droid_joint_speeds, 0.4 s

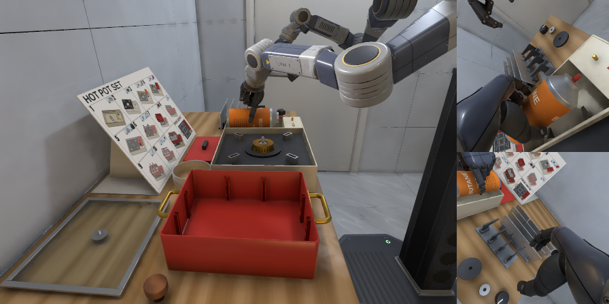R joints 90 60 -72 107 68 -77 -8, 440 -375 191, 0 0 -100, 97 26 0, 69, tips 15 5 124, 24 88 126, 6 88 125, -10 40 65, -21 39 59. L joints 8 65 -75 64 80 -56 -53, 542 -100 108, 23 -2 -97, 8 100 -1, 39, tips 15 -10 125, 14 -84 126, 6 -45 63, -11 -43 56, -22 -41 51. Torso joints 609. Base. Camera 573 788 399, 6 -90 -43, -100 -4 -5

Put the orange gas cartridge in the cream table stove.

[0.00, 0.00, 0.00, 0.00, 0.00, 0.00, 0.00, 0.29, 0.000, 0.000, 0.000, 0.000, 0.000, 0.000, 0.000, 0.000, 0.000, 0.000, 0.000, 0.000, 0.000, 0.000, 0.000, -0.04, -0.15, -0.03, -0.15, -0.02, 0.14, -0.16, 0.75, 0.000, 0.000, 0.000, 0.000, 0.000, 0.000, 0.000, 0.000, 0.000, 0.000, 0.000, 0.000, 0.000, 0.000, 0.000, 0.002, 0.000, 0.000, 0.000]
